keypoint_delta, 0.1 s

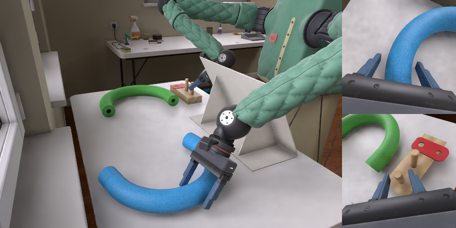R 109 416 1207, -68 69 22, 31 0 95, 44. L 63 465 508, -47 82 -33, -56 1 83, 84. Base. Camera 497, 0 43 90, 100 0 0

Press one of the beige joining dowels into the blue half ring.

R496504502513501538488500462 L501509500521497467476499534 B500500500
